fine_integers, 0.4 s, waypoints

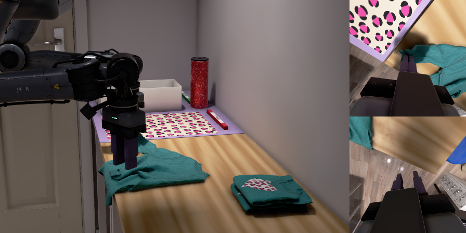R 240 -243 151, 1 0 -100, 70 -71 0, 30. L 231 295 60, -1 0 -100, 64 -77 -1, 3. Base. Camera 298 -1395 595, 5 96 -28, 100 -5 1
23988,-24287,15052,29049,11902,75,3021,23110,29468,5975,-29484,-10700,90,283,0,0,0

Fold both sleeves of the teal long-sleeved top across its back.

23817,-24911,15035,29973,9345,65,3020,23709,27238,9542,-29909,-9611,97,0,1,6,0
